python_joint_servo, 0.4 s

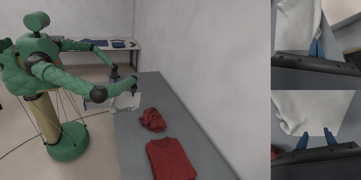R joints 83 40 -101 93 89 -62 49, 836 -142 927, 5 24 -97, -5 97 23, 50. L joints 66 51 -90 110 95 -45 99, 683 99 898, 0 -64 -77, -78 48 -40, 2. Torso joints 783. Base. Camera 569 -1282 1814, 21 79 -58, 98 -21 5
right.servo_j([1.449, 0.695, -1.765, 1.620, 1.562, -1.078, 0.864])
right.gripper.move(0.050)
left.servo_j([1.146, 0.890, -1.563, 1.916, 1.654, -0.780, 1.734])
left.gripper.move(0.002)
torso.move(0.783)
base.move(0.000, 0.000, 0.000)

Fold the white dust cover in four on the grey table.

right.servo_j([1.456, 0.580, -1.782, 1.506, 1.581, -1.124, 0.580])
left.servo_j([1.147, 0.891, -1.563, 1.918, 1.654, -0.781, 1.735])
left.gripper.move(0.000)
torso.move(0.782)
